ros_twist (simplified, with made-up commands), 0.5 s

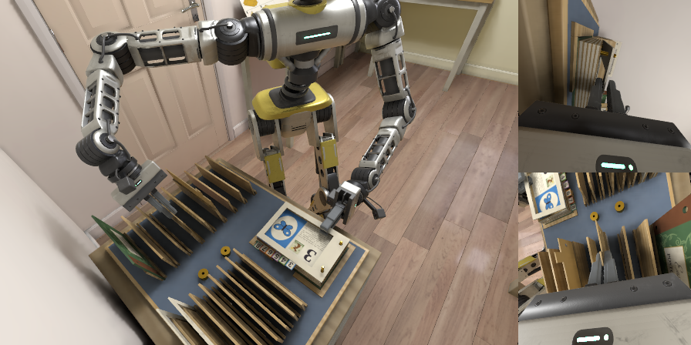R 361 -476 131, 29 41 -86, 53 -82 -22, 2. L 483 -120 61, 54 -84 0, 0 0 100, 10. Base. Camera 804 -340 642, -69 14 -71, 28 96 -7

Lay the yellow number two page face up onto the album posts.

right_twist: {linear: {x: 0.076, y: 0.011, z: 0.173}, angular: {x: 0.00, y: 0.00, z: 0.00}}
right_gripper: {position: 0.000}
left_twist: {linear: {x: 0.000, y: 0.000, z: -0.001}, angular: {x: 0.10, y: 0.07, z: 0.00}}
left_gripper: {position: 0.010}
cmd_vel: {linear: {x: 0.000, y: 0.000}, angular: {z: 0.000}}
